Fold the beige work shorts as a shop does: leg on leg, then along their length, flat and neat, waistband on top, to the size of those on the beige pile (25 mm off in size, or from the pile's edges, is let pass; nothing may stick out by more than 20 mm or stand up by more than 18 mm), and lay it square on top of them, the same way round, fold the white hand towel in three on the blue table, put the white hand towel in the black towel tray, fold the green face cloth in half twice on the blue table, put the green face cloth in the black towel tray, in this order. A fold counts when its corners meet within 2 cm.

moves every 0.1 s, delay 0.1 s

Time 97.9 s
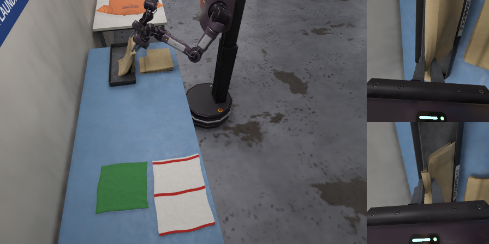C553 R394731636432573488571569513013e465648709 L403731589432573488571569513011e520728576

R515504502500500503500 L515504502500500502500
R515504503500500502500 L515504502499500502500
R514504503499500502500 L514504502499500503500
R513504502499500502500 L513504502
R513503502500500502500 L513503502500499502500
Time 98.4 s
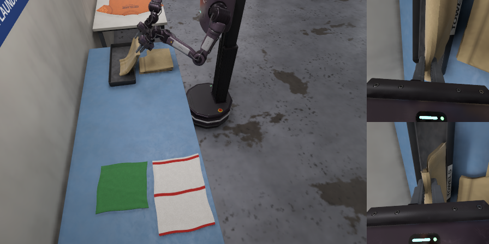C553 R403734638429569487568573512013e466649712 L411734590429569487568573512011e528731571

R513503502500500502500 L513503502499499502500
R513503502500500502500 L512504502499500502500
R512503502500500502500 L512503502500501502500
R511503502500500502500e500500499 L511503502500500502500
R507501501 L507501501
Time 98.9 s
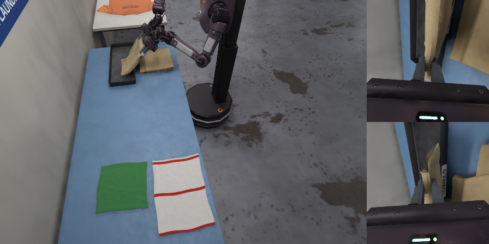C553 R408736639427567487565575512013e466650714 L417737591427567487565575512011e534732567

R503499500
hold
hold
hold
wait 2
R501499500 L501498500
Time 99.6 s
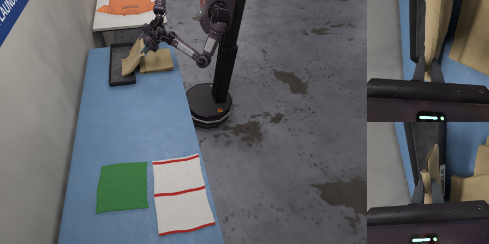C553 R410737639426566487565575512013e466650713 L418737592426566486565575512011e535733566

hold
R501499500
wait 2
R504501500499500501500 L505501501500500501500
R507504501499500502500 L508504501499500502500
R510505502500500502500 L509505502499500502500
R511506502500500502500 L510506502499500502500
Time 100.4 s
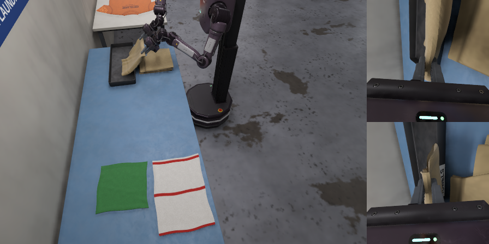C553 R411738639425565486564576512013e466651714 L420738592425565486564576512011e537733564

R510507502499500502500 L511507501500500503500
R511507502499500503500 L511507502500500503500
R512506502500500503500 L511506502499500502500
R512507502500500503500 L512507502499500502500
R512507502499500503500e497504496 L513508502499500503500
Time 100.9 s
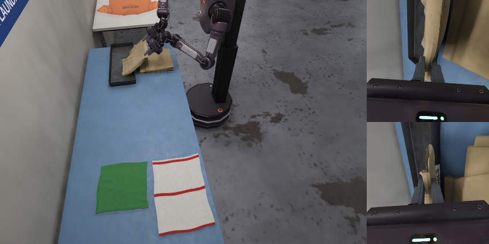C553 R416742640422561486560579511012e466654714 L425742593422561486560579511011e542733561

R513507502499500503500e497503495 L513508503499500503500
R514507502499500503500 L513508502499500503500
R514508503500500503500 L514508502500500503500
R514508503500500503500 L515508503500500503500e509499492
R515508503499500503500 L515507503499500503500
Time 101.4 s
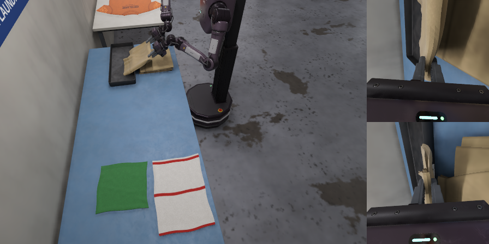C553 R422746641419557485556582510012e465656713 L431747594419557485556582510011e548732557

R515507503499500503500 L514507502499500503500
R515508503500500503500 L515508503499500503500
R515508502500500502500 L516508503499500503500
R515508502499500502500 L515508503499500503495
R516507503499500503500 L515507503500499503495
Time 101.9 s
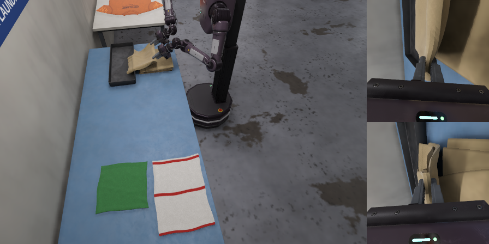C553 R430751642416553485552585510012e464660711 L438751595416553485552585509010e553732553

R516507503500500503500 L516507502500499502495
R516507502500500503500 L516507503499500502500
R515507503 L515507503499500503500
R515506503499500502500 L515507503499500503500
R515506503499500503500 L515507503500500502500e507498496
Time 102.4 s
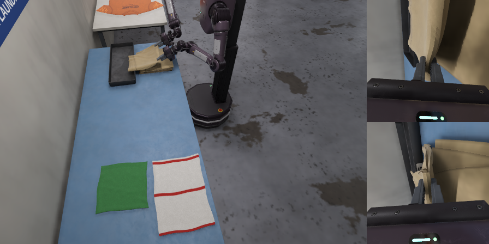C553 R438756644414548484547588509012e463665707 L447756597414548484547588509009e559732553

R515506503500500503500 L515505503500500502500
R515505502500500502500 L515505502499500502500
R515505502500500502500 L515505502499500502500
R514504503499500502500 L514504503500500502500
R513504503499500502500 L513504503500500502500
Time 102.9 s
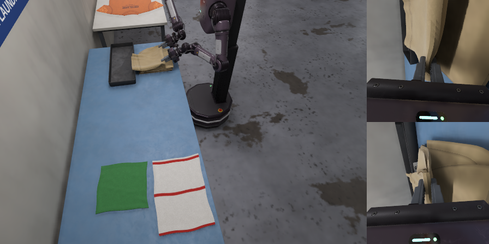C553 R446760645412544484543590508012e463670704 L455760598412544483544590508009e564731552

R513503502 L513503503499500502500
R513503502500500501500 L513503502499500502500
R512503502500500502500 L512503502500500502500
R511503502e502512499 L511503502
R509502502500500501500e501510500 L510502502500500501500
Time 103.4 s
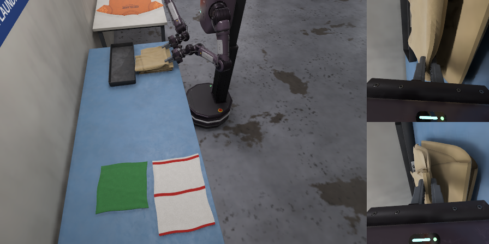C553 R453762646410541483541591507012e463675701 L462762599410541483540591507009e569731552

R506501502e501505500
Re499501499
hold
R501499500500500500495
hold
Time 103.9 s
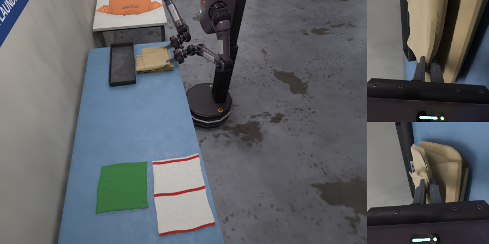C553 R455763647410540483540591507007e464678701 L464763600410540483540591507009e570731552

hold
L501500501
hold
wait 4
R504500501500500501500 L504501501499500501500
R507502502500501502500 L507502501499500502500
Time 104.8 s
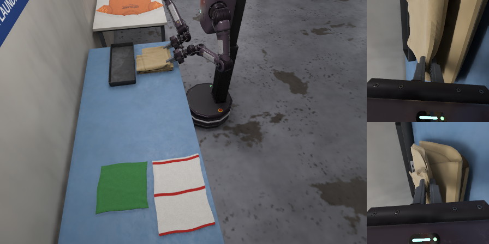C553 R455763647410540483540592507008e464677702 L464763600410540483540592507009e570731552

R509503502499501502500 L509502502500500502500
R510502502499500503500 L510502502500500503500
R510502502 L510503501499500503500
R510503502500500502500 L509503501499500503500
R509503502500500503500 L509502502
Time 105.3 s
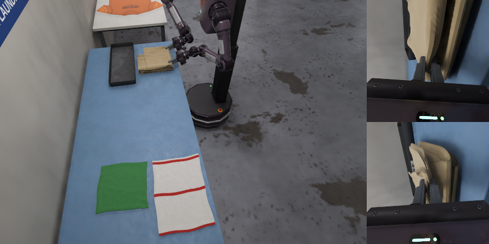C553 R460764648408536483536593506008e465682700 L468765601408536483535593506009e573730552

R507502502 L508502501500500501500e500499499
R505501501500500501500 L505501501500500501500
hold
L501499500
R501499501
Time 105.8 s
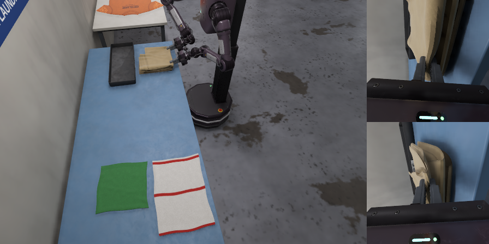C553 R462765648407534483533594506008e465685698 L470765601408534483534594506009e574730552

hold
hold
hold
R500500501
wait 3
R501498501500500500506 L501499500500500500510
R501497501500500500513 L501498500500500500511
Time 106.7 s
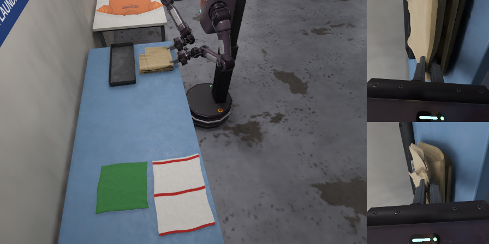C553 R462766648407534483533594506007e465685698 L470765601408534483534594506009e574730552

R502497500 L501497500
R502498500500500500517 L502497500500499500515
R502498501
R503498501500500500511 L504500501500500500505
R504499500 L505500501
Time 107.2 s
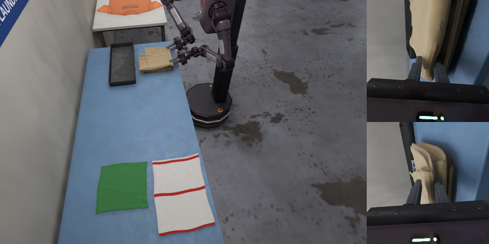C553 R462764649408534483534594506027e465684698 L470764601407533483533594506027e574730552

R505499500 L507501502500500499500
R507499501 L508501502500500498500
R508499502500500499500 L510501502500500497500
R509499502500500498500 L511501502500500497500
R511499502500500497500 L513501502501500497500e510498502
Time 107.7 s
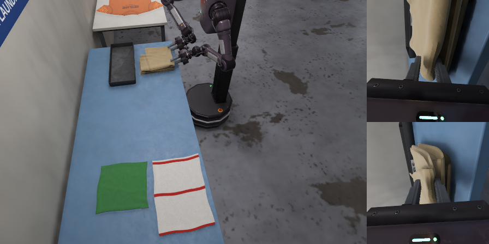C553 R465764649408535483535594506028e466685699 L473764602408535483535594506027e575729552

R512499502 L513500502501500497500e514498504
R512498502501500498500 L513500503500500497503e513498504
R511498502501500495500 L513499502501500495500
R511497502501500493503 L513498503502500493500
R511496502501500493500 L512496502501500492500
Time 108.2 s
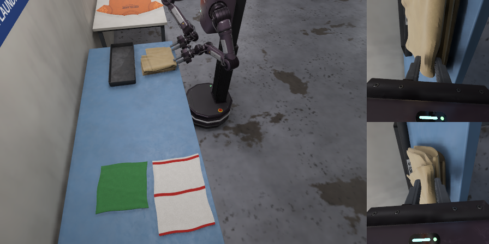C553 R471764650411542484542591508028e466687702 L480764603411542483541591508028e581728553

R511495501501500493500 L510495502501500493500e510498505
R507496501501500496500 L506496502501500496500e508499504
L503498501e503500502
hold
hold
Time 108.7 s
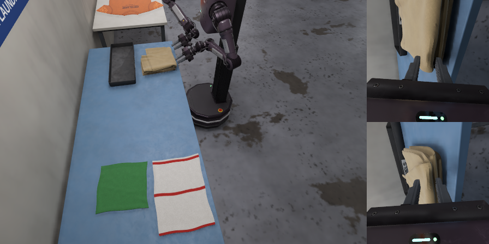C553 R474762651415550484549587509031e467686709 L483762603415550484549587509030e585727554

hold
hold
R501497500 L501498500
R501494500 L501496500
R501492500 L501495500
R500491500 L501495501e506500505
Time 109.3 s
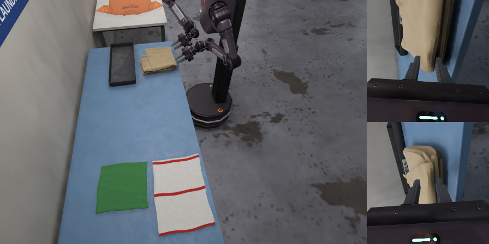C553 R474761650415549484549587509031e467686709 L483761603415550484549587509030e585727554

R501490500 L501495501e509500508
R501490501 L501494500e508500507
R501489501 L501493500
R500488500 L500493500
R500489500 L500493500
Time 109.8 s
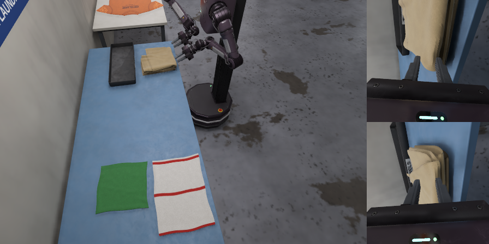C553 R474756651415550484549587509031e468685713 L483758603415550484549587509030e588727557

R501490500 L501493500
R501490500 L501494500
R501491500500500500500 L501495500
R501494500500500499500 L501496500
R500497499500500499496 L501497500500500500497
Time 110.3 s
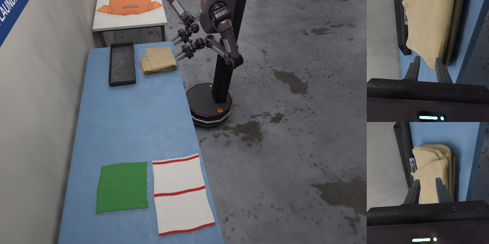C553 R474750651415550484549587509031e469683718 L483755603415550484549587509030e589727557

R497499498500500497500
R494500497501500496493 L501498499500500499500
R490499495501500496500 L500498499500500499496
R486500493501500495494 L500498499500500500497
R482500490501500495500 L500498498501500500500
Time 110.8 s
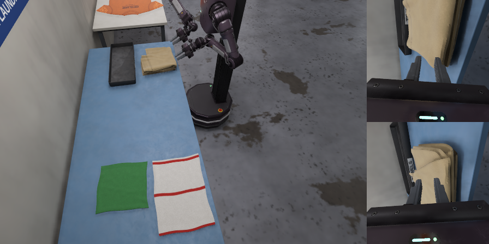C553 R471750649418555485554584510024e471683723 L483754603415551484550586509026e589727558

R479500488501500495497 L500499498501500499500
R475500487501499495500 L500499498
R472500485501499495497 L499498498500500500495
R470499484501499495500 L499498497
R468499483501500495497 L499499497500500499500
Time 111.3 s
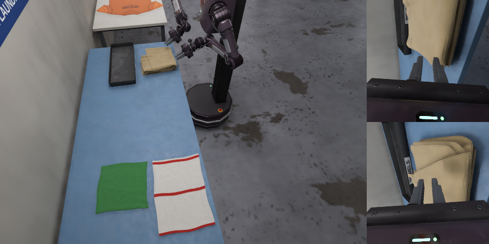C553 R458750642424563486562577512015e479691733 L482754602416551485551586510019e588727557

R467499483501500496500 L499499497
R467500483501499496500 L499498497501500500496
R468499483500500495500 L499499497
R469499483500500495496 L498499498500500499500
R471500484501500496500 L498499498500500499500
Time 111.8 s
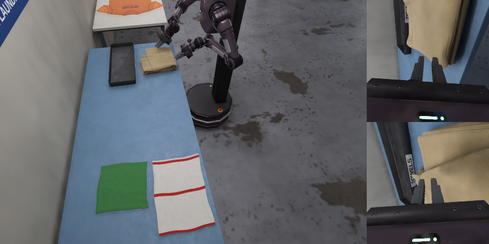C553 R439750634431571488570571514012e494715728 L481753600416552485551585511015e588727556

R473500485501500496500 L498499498501500500497
R476499487501500495500 L499500498
R480499489501500495495 L499499498500500499500
R484500491501500496500 L499499499
R486500492501500497500 L498499500500500500497
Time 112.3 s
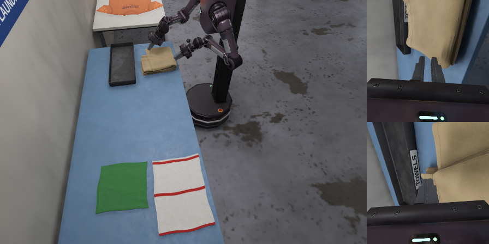C553 R424751626438578489576563515000e497725710 L480753599417554486553584511012e587727555

R489500494500500497500 L498500500500500499500
R491501495500500498500 L499501500
R493503496 L499502500
R493504497500500500500 L498503500501500499500
R494505497500500499500 L498504500
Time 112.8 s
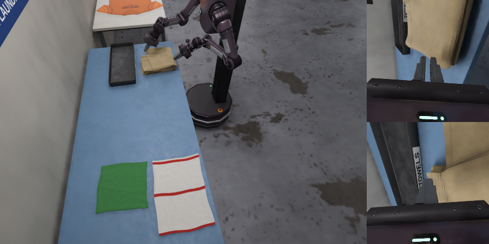C553 R418752623442581490579559516000e495725702 L478754599418555486554584511009e586728555

R495506497 L498504500500500499503
R495507497 L498504500500500499503
R496507498500500499500 L498504500500500500492
R497506499 L499504500500500500500
R498505499 L499504500
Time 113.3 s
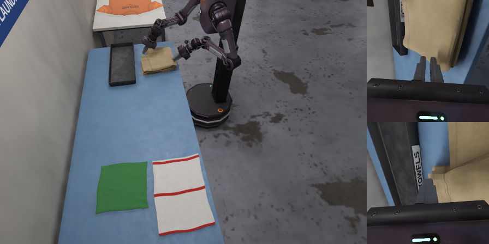C553 R414756621443582491580558516000e492723700 L477756598419556486555583512007e585728555

R499504499 L499503501500500499500
R499503500 L499502501
R500502501 L500501500
hold
R501499500
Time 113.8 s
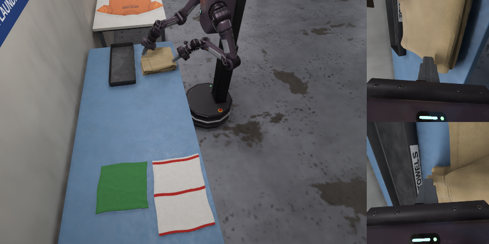C553 R413759620443582490580558516000e491723700 L476758598419557486556582512000e584728555

hold
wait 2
R501500501 L501500501
R501502500 L501502501
R500504500 L502504501500501500500
R500505501 L502504501
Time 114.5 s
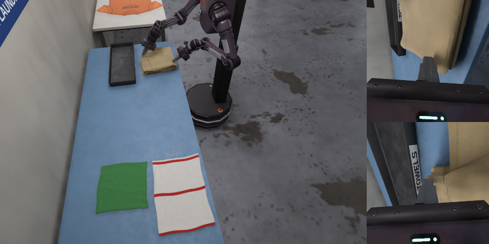C553 R413759620443582490580558516000e491723700 L476759598419557486556582512000e584728555

R500505501 L501504501
R500505501 L502504501
R500505500 L502504500
R501505500 L502504501
R501504500 L501504501e496499497
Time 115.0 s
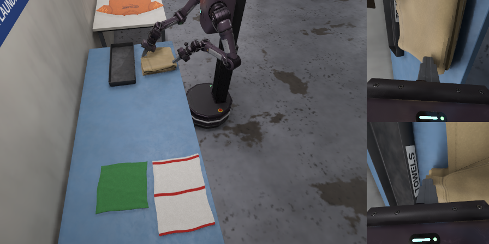C553 R413763620443582491580557516000e490722701 L476761598419557487556582512000e584728554

R500504501 L501505501e496499496
R500505501 L502505501
R500505500 L502504501
R500504500500500499500 L502503501
L501502500
